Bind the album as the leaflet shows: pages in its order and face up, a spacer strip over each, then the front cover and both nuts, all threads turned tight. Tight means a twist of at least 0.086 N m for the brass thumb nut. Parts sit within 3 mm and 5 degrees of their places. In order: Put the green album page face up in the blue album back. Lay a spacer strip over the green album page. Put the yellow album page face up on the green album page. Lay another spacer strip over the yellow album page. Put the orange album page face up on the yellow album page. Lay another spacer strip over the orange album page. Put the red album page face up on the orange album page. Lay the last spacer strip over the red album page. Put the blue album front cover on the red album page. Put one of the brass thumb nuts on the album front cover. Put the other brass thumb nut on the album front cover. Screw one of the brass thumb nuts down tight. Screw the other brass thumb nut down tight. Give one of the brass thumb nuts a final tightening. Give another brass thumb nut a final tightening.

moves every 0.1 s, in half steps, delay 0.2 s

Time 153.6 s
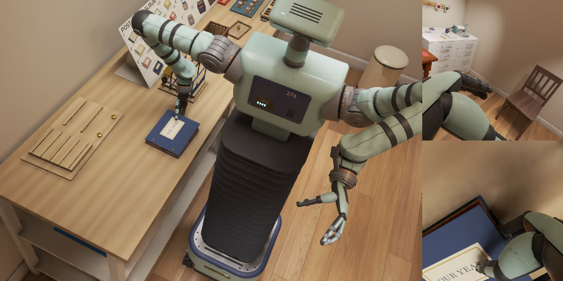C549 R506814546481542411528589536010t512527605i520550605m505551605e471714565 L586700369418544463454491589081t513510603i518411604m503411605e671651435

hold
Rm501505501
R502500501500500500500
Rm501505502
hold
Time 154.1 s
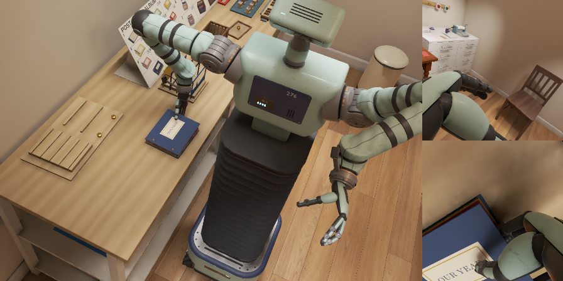C549 R506814546481542411529589536013t513526605i520552605m505551604e471713565 L586700369418544463454491589081t513510603i518411604m503411605e671651435

R502498504503500500500m500505503
R508498519513500493500
R513498533527500485500m500505502
R516496535533500483500m500504501
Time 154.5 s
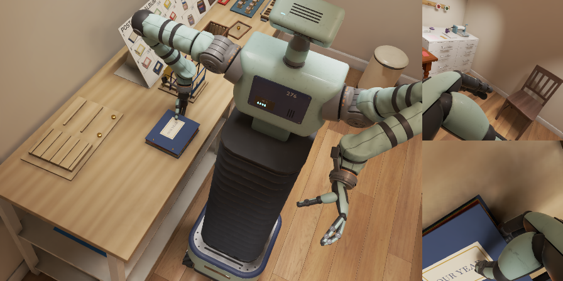C549 R507814547482547414531586540014t513526605i520552605m506553606e471712564 L586700369418544463454491589081t513510603i518411604m503411605e671651435

R517486531532500484500m500501500
R512462517520500490500m500497499
R504438505t500497500i500503500m500499499
R493418502498496499500t500495500i500505500m500502499
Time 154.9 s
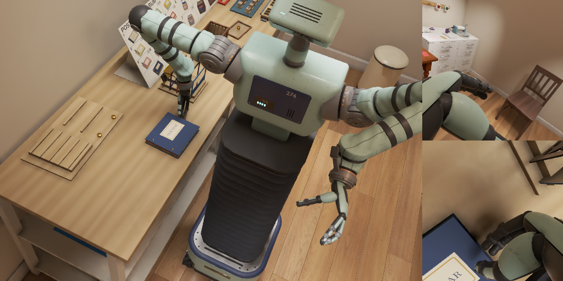C549 R510812554488565425540573556016t513526605i520553605m506557607e469707562 L586700369418544462454491589081t513510603i518411604m503411605e671651435

R479414501495488504500t500497500i500503500m500501499
R456438494497464508500t500494500i500505500m500505500
R438464485497440510500
R429482478499428512500m500503500
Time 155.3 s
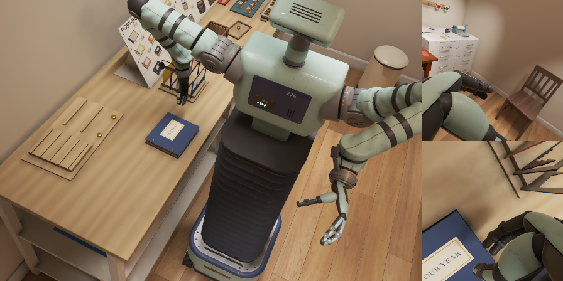C549 R505795554497565424530573561022t513522605i520557605m506557605e470686555 L586700369418544462454491589081t513510603i518411604m503411605e671651435

R427494477499426514500
R429500478498426516500
R426500481495426516500
R421502485491428518500
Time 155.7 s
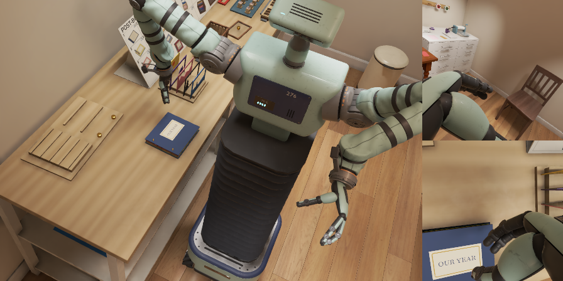C549 R492793550528566430492574566028t513519605i520560605m506560605e471678550 L586700369418544463454491589081t513510603i518411604m503411605e671651435

R419506491487430517500
R414510497482430517500
R410512502478430519500
R408514505473432519500
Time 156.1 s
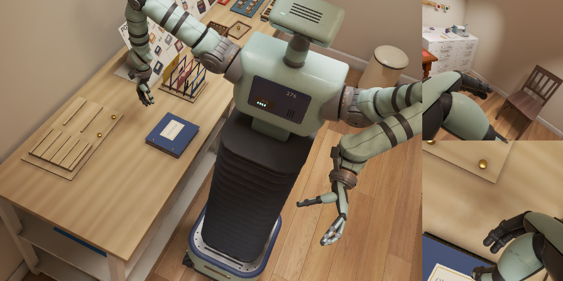C549 R472796549557566451446575538029t513519605i520560605m506560605e470678548 L586700369418544463455491589081t513510603i518411604m503411605e671651435

R408516508471434518500
R416516508473434522500
R424516507475436526500
R436516504478438531500
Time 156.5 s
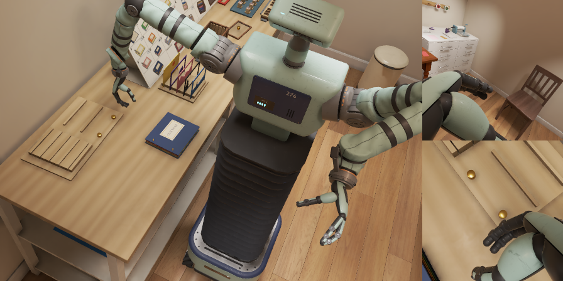C549 R454799551568566468429570495029t513519605i520560605m506560605e468686552 L586700369418544463455491589081t513510603i518411604m503411605e671651435

R449514501482440537500
R462514496486442542500
R475514493488446546500
R485514493489450550500
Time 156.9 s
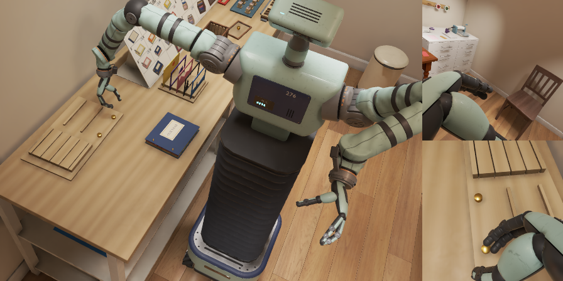C549 R440803552560579489427548451029t513519605i520560605m506560605e467697556 L586700369418544463455491589081t513510603i518411604m503411605e671651435

R493512492493452552500
R496512492493454552500
R498512493492458550500
R499510494494466541500
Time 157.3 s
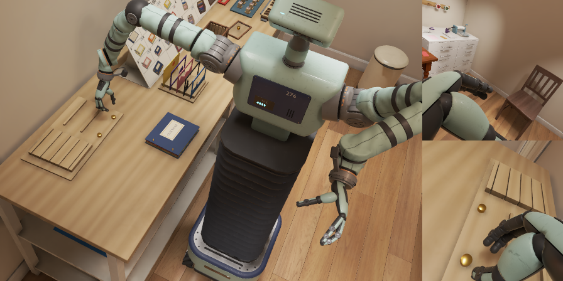C549 R436808551528596500440518422029t513518605i520560605m506560605e468698557 L586700369418544463454491589081t513510603i518411604m503411605e671651435

R501508496497474530500
R501502498498486516500
hold
hold
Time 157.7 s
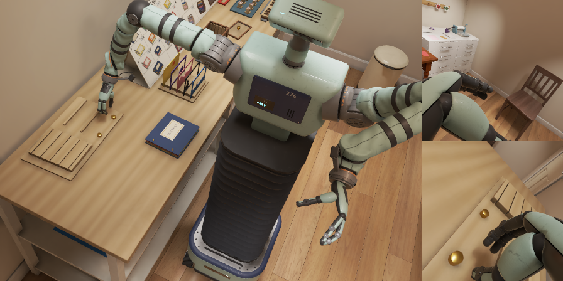C549 R434810550501600500457501410029t513518605i520560605m506560605e468700559 L586700369418544463454491589081t513510603i518411604m503411605e671651435

R504498498
R518508496
R529520495499498502500
R528526496
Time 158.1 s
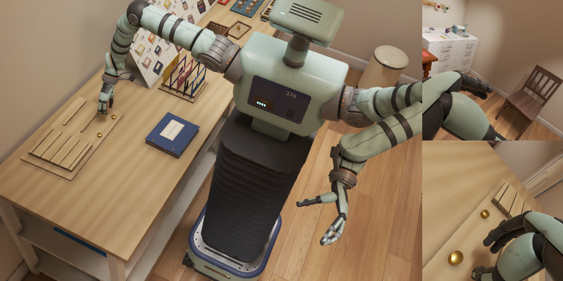C549 R435811549500600500458500409029t513518605i520560605m506560605e469701560 L586700369418544463454491589081t513510603i518411604m503411605e671651435

R520526497
R511524499
R504520498502500501500
R501510498
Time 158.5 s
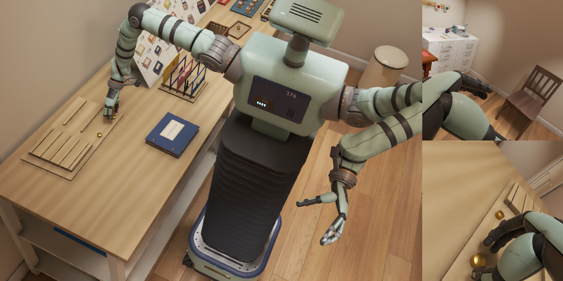C549 R440817549500600500459500409029t513518605i520560605m506560605e469705562 L586700369418544463454491589081t513510603i518411604m503411605e671651435

hold
hold
Rt500504500i500497500m500497500
Rt500506500i500495500m500495500
Rt500506500i500495500m500495500
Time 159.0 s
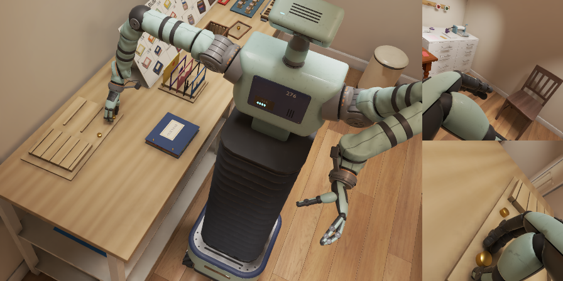C549 R440820549500600500459500409028t513519605i520559605m506559605e470708563 L586700369418544463454491589081t513510603i518411604m503411605e671651435

Rt500505500i500495500m500495500
Rt500504500i500495500m500495500
Rt500505500i500495500m500495500
Rt500505500i500494500m500494500
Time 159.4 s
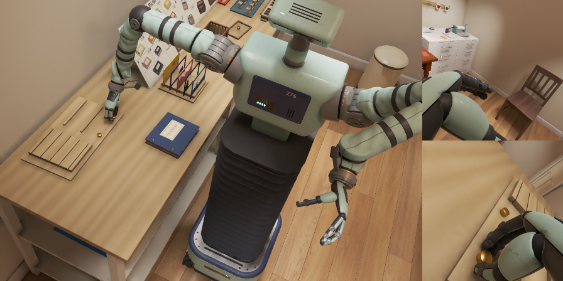C549 R440820549500600500459500409017t513525605i520554605m506554605e470708563 L586700369418544463454491589081t513510603i518411604m503411605e671651435

Rt500500499m500499500
R503498500t500505498i499498499m500498498
Rt501510497i499497499m499496498
R502494501
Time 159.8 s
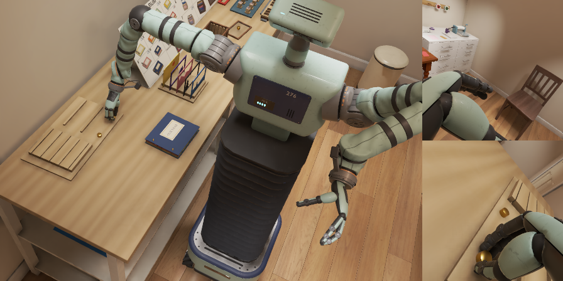C549 R440820548500600500459500409013t513525605i521550606m506551606e470708563 L586700369418544463454491589081t513510603i518411604m503411605e671651435

R502478501t501508498i499498499m500497499
R503462500t500506498m500496498
R501456498
R501462498
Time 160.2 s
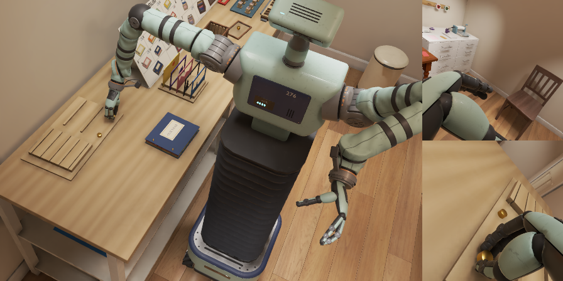C549 R440816549499600500459500409011t513527604i520550606m505551606e469704561 L586700369418544463454491589081t513510603i518411604m503411605e671651435

R503476500
hold
hold
hold
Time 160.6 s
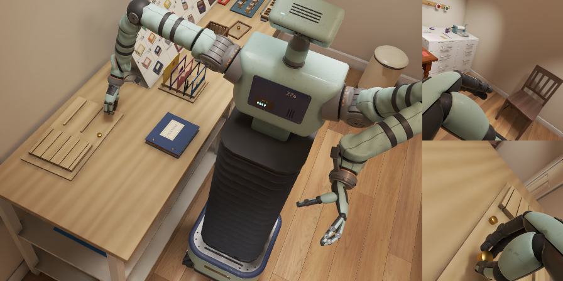C549 R440811548499600500459500409011t513527604i520550605m505551605e469699560 L586700369418544463454491589081t513510603i518411604m503411605e671651435

R508474499505500494500
R520452493511498486500
R551456463522496474500
R578470434531494466500t501508498i500497499
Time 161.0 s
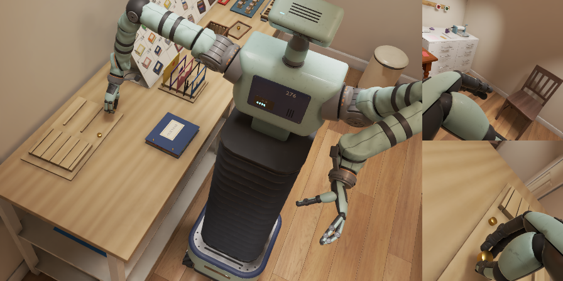C549 R441808548503600503459504409011t513527604i520550605m505551605e468697558 L586700369418544462454491589081t513510603i518411604m503411605e671651435

R592476422532494464500t501509498i500496499
R598480421532492469500m500495498
R604482426529486482500
R603486435524480495500
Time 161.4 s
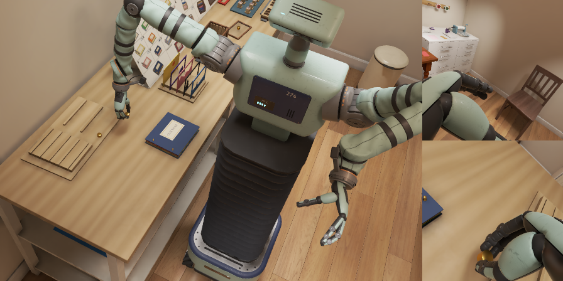C549 R458802535526593525467533411011t513527604i520550605m505551605e468684549 L586700369418544462454491589081t513510603i518411604m503411605e671651435

R582494455510478507500t500509497
R559502475495478516500e503518542
R550508481487478517500e499526537
R537512481482482517500t501507498i499497499m499496498e496528522
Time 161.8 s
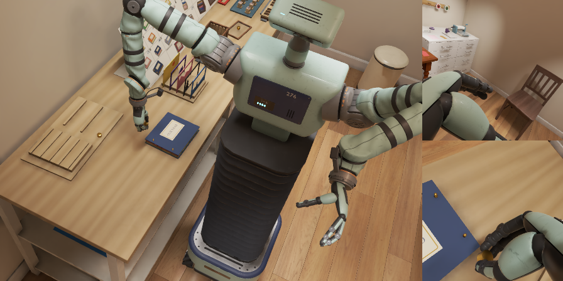C549 R477800523521589540479544413011t513527604i521550605m506551605e468680544 L586701368418544463455491589081t513510603i518411604m503411605e671651435

R514516488475488513500
R495520496468492508500
R490522500468492506500t500506499m500496499
R490522503468492503500
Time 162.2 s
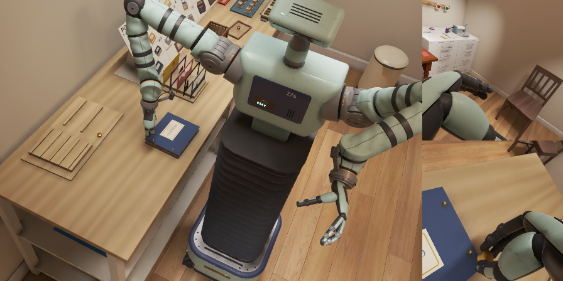C549 R481804519505596527486527405011t513527604i520550605m505551605e468686550 L586700369418544463455491589081t513510603i518411604m503411605e671651435

R490522503468492503500
R493516502473494502500
R499506502486496502500t501508498
Rt501507498i499498499
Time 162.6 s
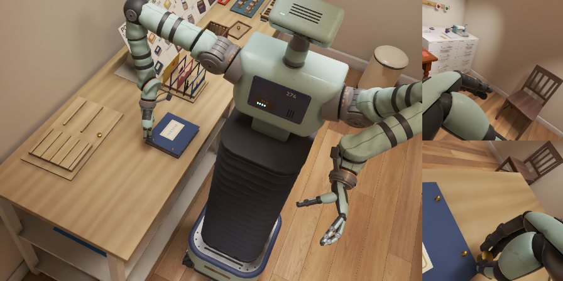C549 R479810519501600503491503400011t513527605i520550605m505551605e467694554 L586700369418544463455491589081t513510603i518411604m503411605e671651435

hold
hold
R516498499t500507498i500497499
R527502498500500503500t500508498i500496499
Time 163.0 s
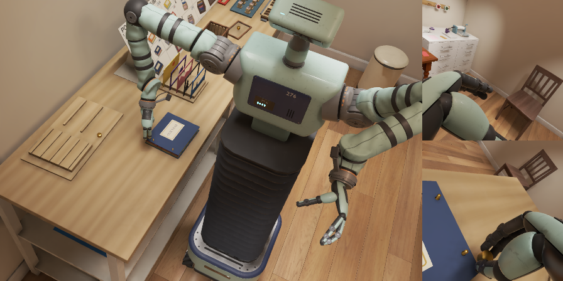C549 R479811519501600500492500400011t513527605i520550605m505551606e467696555 L586700369418544463454491589081t513510603i518411604m503411605e671651435

R524506498
R518506499
R510504500m500495498
R504500501
